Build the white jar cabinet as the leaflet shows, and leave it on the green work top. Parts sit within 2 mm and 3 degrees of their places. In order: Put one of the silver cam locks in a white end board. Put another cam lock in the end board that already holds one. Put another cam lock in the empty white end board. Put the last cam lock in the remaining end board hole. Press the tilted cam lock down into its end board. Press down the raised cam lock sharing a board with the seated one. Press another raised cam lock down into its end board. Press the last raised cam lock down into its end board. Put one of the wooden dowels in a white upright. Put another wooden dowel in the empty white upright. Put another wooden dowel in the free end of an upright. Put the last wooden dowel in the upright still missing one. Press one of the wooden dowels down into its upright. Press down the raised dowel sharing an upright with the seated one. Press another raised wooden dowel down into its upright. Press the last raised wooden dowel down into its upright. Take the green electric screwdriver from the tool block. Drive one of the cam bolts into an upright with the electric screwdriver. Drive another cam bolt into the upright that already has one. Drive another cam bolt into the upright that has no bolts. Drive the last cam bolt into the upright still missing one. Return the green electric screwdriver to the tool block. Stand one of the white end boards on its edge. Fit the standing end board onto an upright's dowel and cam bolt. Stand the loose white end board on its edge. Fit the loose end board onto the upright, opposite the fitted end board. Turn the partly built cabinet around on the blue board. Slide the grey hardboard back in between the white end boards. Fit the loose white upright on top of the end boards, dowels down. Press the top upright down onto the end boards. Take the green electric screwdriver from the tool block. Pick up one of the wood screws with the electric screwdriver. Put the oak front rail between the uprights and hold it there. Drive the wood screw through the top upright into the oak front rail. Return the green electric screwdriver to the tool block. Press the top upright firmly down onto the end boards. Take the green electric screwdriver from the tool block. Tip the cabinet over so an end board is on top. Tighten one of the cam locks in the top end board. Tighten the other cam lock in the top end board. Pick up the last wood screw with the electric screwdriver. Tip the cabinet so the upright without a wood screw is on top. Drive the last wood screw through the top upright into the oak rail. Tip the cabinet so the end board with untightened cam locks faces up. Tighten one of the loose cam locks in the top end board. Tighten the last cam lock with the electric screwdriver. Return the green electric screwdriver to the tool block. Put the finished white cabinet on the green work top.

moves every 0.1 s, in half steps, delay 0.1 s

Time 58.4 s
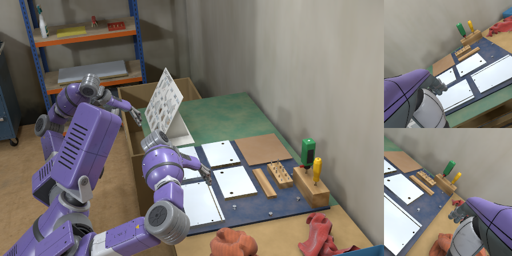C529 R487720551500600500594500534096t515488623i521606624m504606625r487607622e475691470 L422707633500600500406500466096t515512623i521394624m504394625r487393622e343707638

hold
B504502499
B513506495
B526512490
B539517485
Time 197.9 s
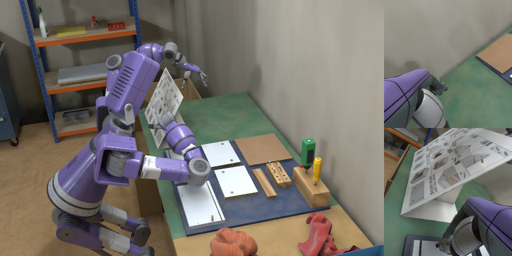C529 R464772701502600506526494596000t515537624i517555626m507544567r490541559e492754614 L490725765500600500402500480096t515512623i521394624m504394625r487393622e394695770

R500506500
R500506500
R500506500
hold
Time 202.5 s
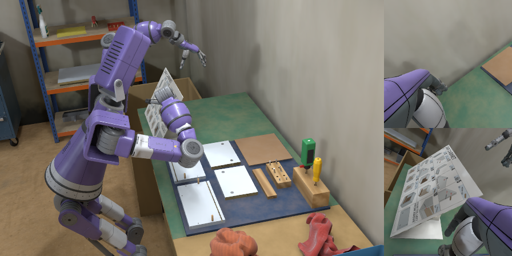C529 R464741701502600505526494596008t515530624i515564626m506543574r490540565e485733617 L490698764500600500402500480096t515512623i521394624m504394625r487393622e393666768

Rt527513497i499521501m499500514r500499507
Rt545531485i502553492m497529546r498508533
Rt546548469i508568477m496581545r495549554
Rt522556457i510554473m497602516r492593533
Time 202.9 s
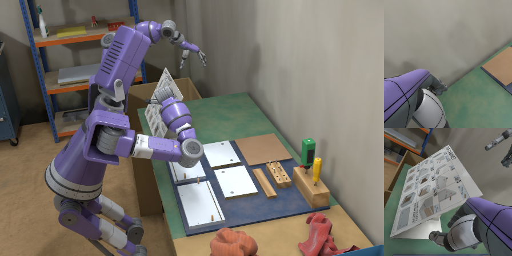C529 R464741701502600506526494596009t541541622i515586627m505544593r490539576e485733617 L490698764500600500402500480096t515512623i521394624m504394625r487393622e393666768

Rt495548462i509528480m501579487r494593502
Rt488528477i504511491
Rt493509492i499499502m502508494
Rt498493505i495475519m500479513r501495503
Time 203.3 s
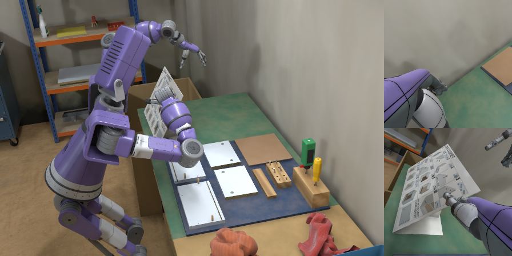C529 R464741701502600506526494596027t559602575i525640601m504647608r482639604e485733617 L490698764500600500402500480096t515512623i521394624m504394625r487393622e393666768

Rt495478512i492445527m499431515r502456518
Rt484464512i494427520m501403482r506413499
Rt471456502i497434506m502422455r507413462
Rt471462496i500459497m503463453r505445451
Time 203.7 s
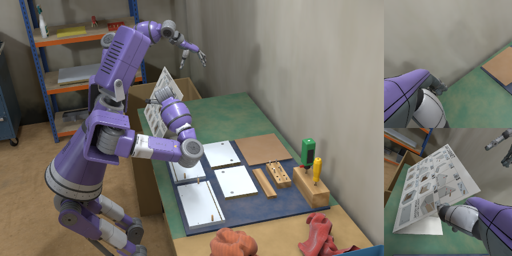C529 R464741701502600506526494596000t551583587i517591628m503580622r485594620e485733617 L490698764500600500402500480096t515512623i521394624m504394625r487393622e393666768

Rt480478494i501484497r502484466
Rt491491497
Rt496497497i500498500m500500498r500500494
R500510500502496501500t498497498i500496499r500500495
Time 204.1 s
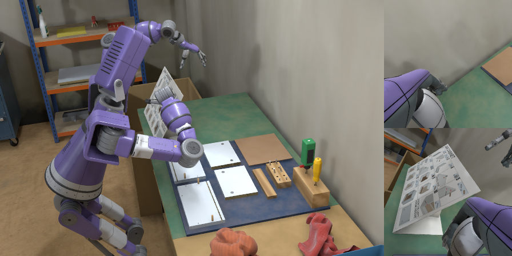C529 R464741701502600506526494596000t523547582i517551625m506543575r490540571e485733617 L490698764500600500402500480096t515512623i521394624m504394625r487393622e393666768

R501526498506492502500
R501544496513488503500i500498499r500500498 L500500500
R501558496517486504500
R501564496519484503500
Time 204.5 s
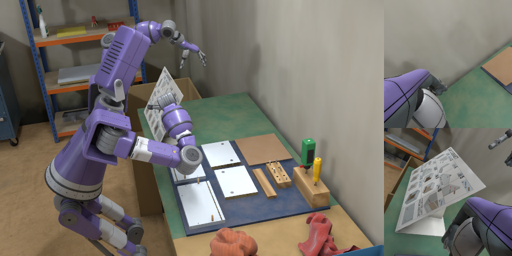C529 R464747701500599512520489597000t521545580i517547624m506543575r490540566e484738612 L490698765500600500402500480096t515512623i521394624m504394625r487393622e393666768

R501566496519482503500
R501566496519482505500
R501566496519484505500
R501560496517486504500
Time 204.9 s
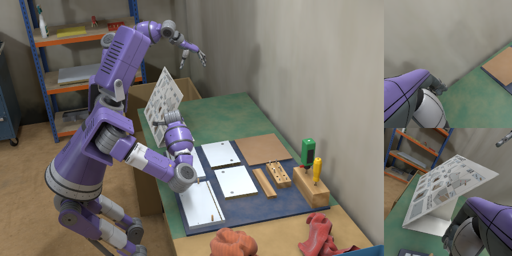C529 R464761701494597525508476597000t521545580i517548624m506543575r490540566e477750600 L490698765500600500402500480096t515512623i521394624m504394625r487393622e393666768

R501548498513488503500
R501532498509490502500
R500514500504496501500
hold
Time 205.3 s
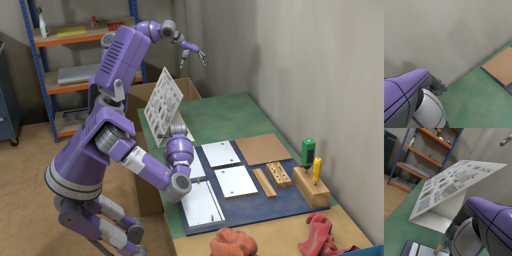C529 R465769701491594532501468595000t521545580i517548624m506543575r490540566e471756592 L490698765500600500402500480096t515512623i521394624m504394625r487393622e393666768

hold
hold
R500508500
R500518500
R501524498
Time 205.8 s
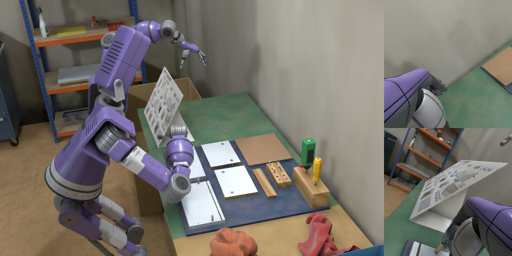C529 R464771701490594532501467595000t521545580i517548624m506543575r490540566e471756592 L490698765500600500402500480096t515512623i521394624m504394625r487393622e393666768

R501522498i499504501
R500524500
R500528500i500499500
R501526498i499504502
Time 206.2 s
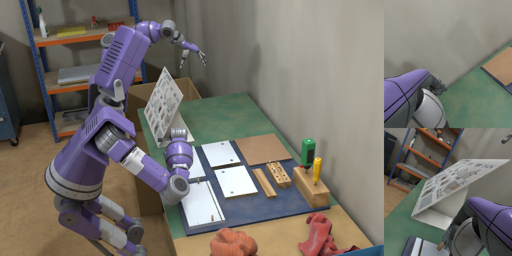C529 R464773701491594533501467594000t521545580i517549624m506543575r490540566e469757591 L490698764500600500402500480096t515512623i521394624m504394625r487393622e393666768

R501522498i500499500
Ri500501500
Ri500499500
Ri500502501
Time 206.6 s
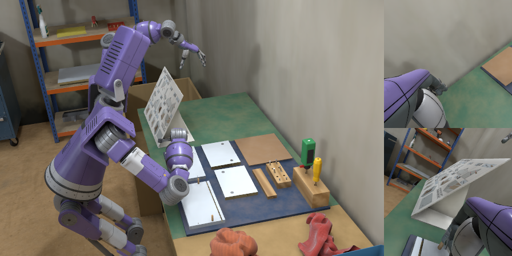C529 R464774701491594534501466594000t521545580i517548624m506543575r490540566e469758591 L490698764500600500402500480096t515512623i521394624m504394625r487393622e393666768

hold
Ri500499499
R501506498i500499499
R501482498i500498499
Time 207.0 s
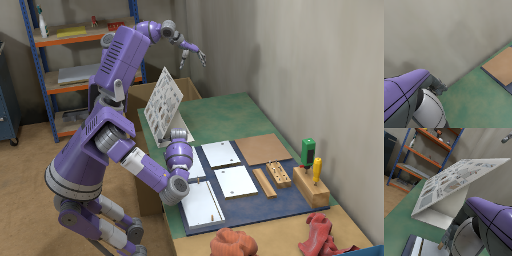C529 R464774701491594534501466594000t521545580i517548624m506543575r490540566e469758591 L490698764500600500402500480096t515512623i521394624m504394625r487393622e393666768

R505470478i499503501
R512468448500498500500i500499500
R516482417500496500500i500500501
R522492399500496500500
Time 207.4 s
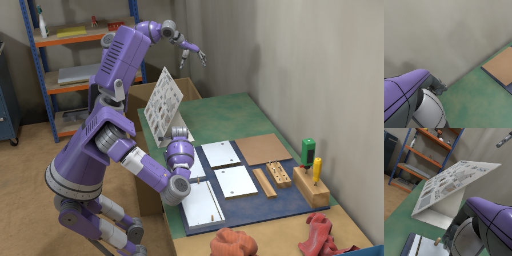C529 R466768694490594532500467595000t521545580i517549625m506543575r490540566e470755587 L490698765500600500402500480096t515512623i521394624m504394625r487393622e393666768

R524498393500496500500
R525498391500496500500
R524498390500494500500
R522500391
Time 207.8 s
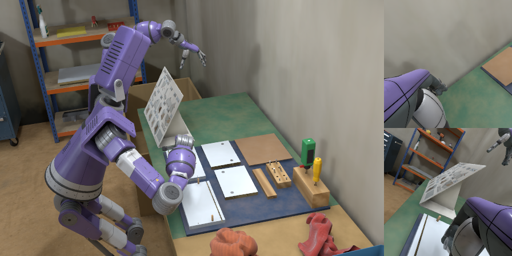C529 R471768671490594532498467594000t521544580i518547624m506543575r490540566e465747564 L490698765500600500402500480096t515512623i521394624m504394625r487393622e393666768

R524500390499496502500
R524500393499496502500
R523504407499496502500
R515512432500496500500
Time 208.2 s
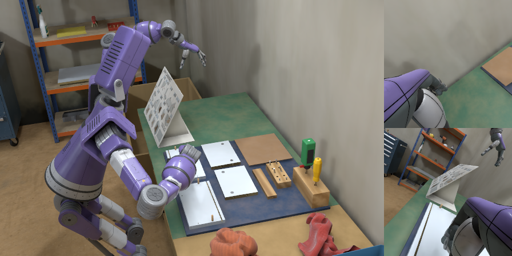C529 R475767651489594532495467594000t521544580i518547624m506543575r490540566e454735546 L490698765500600500402500480096t515512623i521394624m504394625r487393622e393666768

R509512458
hold
R501502498
hold
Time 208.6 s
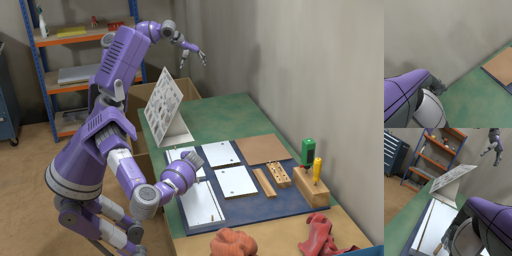C529 R477769641488594532494467594000t521544580i518547624m506543575r490540566e448730541 L490698764500600500402500480096t515512623i521394624m504394625r487393622e393666768

hold
R500506500
R500516500e502500501
R500522500e502502501
R500522500
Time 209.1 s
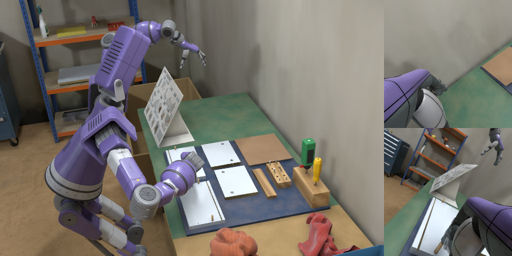C529 R477771641488594532494467594000t521544580i518547624m506543575r490540566e449731541 L490698765500600500402500480096t515512623i521394624m504394625r487393622e393666768

R500524500
R498528499i499502501
R498528499
hold
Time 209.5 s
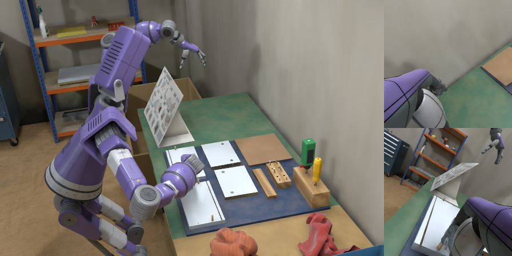C529 R478773641489594533494467594000t521544580i518546624m506543575r490540566e448731541 L490698765500600500402500480096t515512623i521394624m504394625r487393622e393666768

hold
Ri499503501
R498514499
R498498499
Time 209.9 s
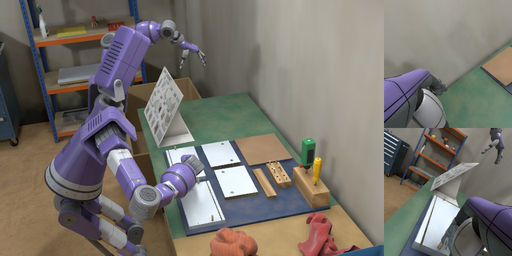C529 R477774641489594533494466594000t521544580i517547624m506543575r490540566e448732541 L489698765500600500402500480096t515512623i521394624m504394625r487393622e393666768

R505480497
R521468487
R539470472i500499500
R557480459
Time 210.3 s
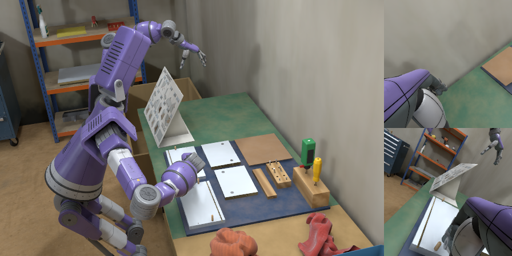C529 R479770640488594532494467594000t521544580i517549625m506543575r490540566e449730541 L490698765500600500402500480096t515512623i521394624m504394625r487393622e393666768

R561494455
R552506462
R533512476
R515508489
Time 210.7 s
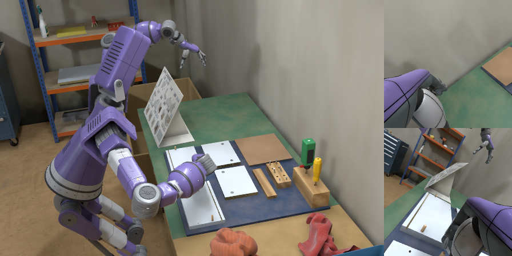C529 R491768632488594532494467594000t521544580i517547624m506543575r490540566e450729541 L490698764500600500402500480096t515512623i521394624m504394625r487393622e393666768

hold
hold
R499510502
R499520502
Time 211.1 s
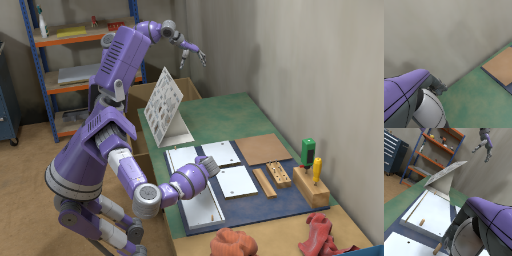C529 R492769630488594532494467594000t521544580i517547624m506543575r490540566e450730542 L490698765500600500402500480096t515512623i521394624m504394625r487393622e393666768

R497526500
R498524499
R498526499
R500528500499500502500
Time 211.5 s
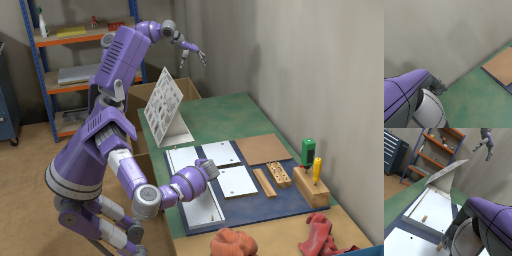C529 R492773630489594533494467594000t521544580i517547624m506543575r490540566e450731542 L490698765500600500402500480096t515512623i521394624m504394625r487393622e393666768

R500526500
R498522499
hold
Ri500502501
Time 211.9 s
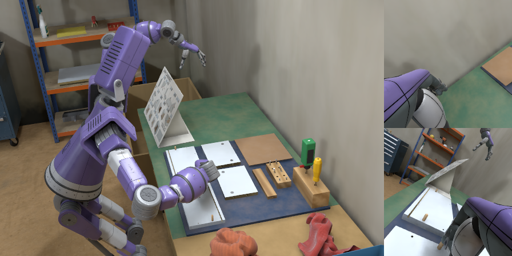C529 R492774631488594533494466594000t521544580i517547624m506543575r490540566e450732542 L489698765500600500402500480096t515512623i521394624m504394625r487393622e393666768

hold
hold
R498498499i499502501e503490497
R500478497
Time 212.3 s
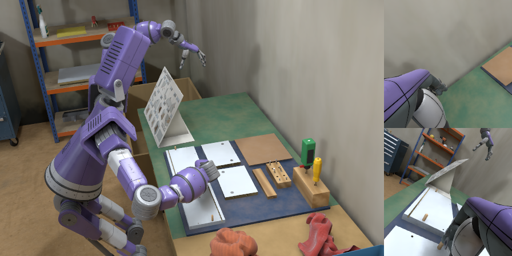C529 R492774630488594533494467594000t521544580i518547624m506544575r490540566e450732542 L489698765500600500402500480096t515512623i521394624m504394625r487393622e393666768

R502460488
R506456471500502500500i500501500
R513470441500506500500i500501500
R519490414500510500500i500501500
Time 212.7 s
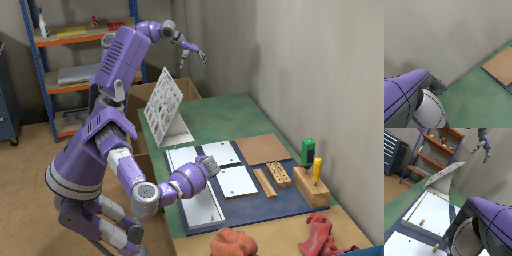C529 R493766626488594532495467594000t521544580i517547624m506543575r490540566e449728540 L490698765500600500402500480096t515512623i521394624m504394625r487393622e393666768

R523500400500512500500
R521502396500510500500i500502501
R522500399500510500500i500502501
R523500397500510500500
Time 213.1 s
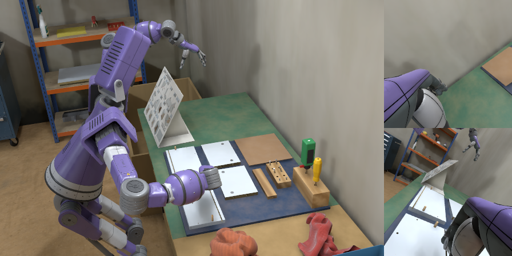C529 R498766606491594533502467594000t521544580i518547624m506543575r490540566e442719534 L490698764500600500402500480096t515512623i521394624m504394625r487393622e393666768

R523500397499510502500
R522500399499510502500
R520500400498510499500
R519502404498510499500
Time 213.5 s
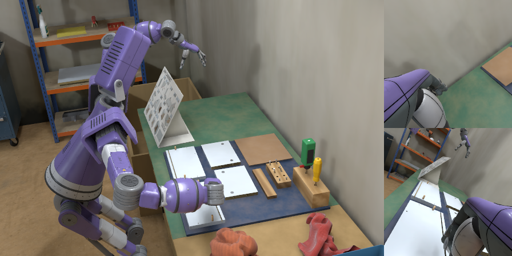C529 R502766584493594534509467594000t521544580i518548625m506543575r490540566e438712532 L490698765500600500402500480096t515512623i521394624m504394625r487393622e393666768

R516514427499508502500
R510524456499504502500
R505520481
R502508494
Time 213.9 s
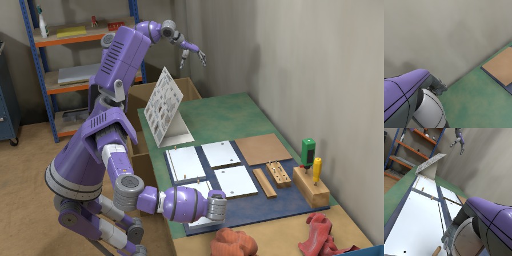C529 R505768571495594534514467593000t521544580i518548625m506543575r490540566e438713532 L490698764500600500402500480096t515512623i521394624m504394625r487393622e393666768

hold
hold
R497510500
R497520500
R497524500
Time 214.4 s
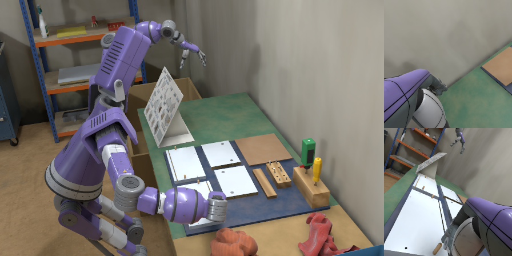C529 R505769570495594533514468594000t521544580i518548625m506543575r490540566e438714532 L490698765500600500402500480096t515512623i521394624m504394625r487393622e393666768

R500522500
R498526499
R498528499i499500500
R498526499
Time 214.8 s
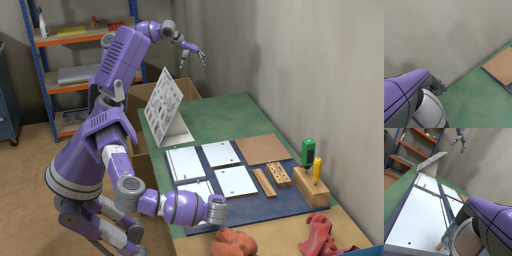C529 R505773570495594534513467593000t521544580i518548625m506543575r490540566e439716533 L490698765500600500402500480096t515512623i521394624m504394625r487393622e393666768

hold
hold
R500500500
R500478500
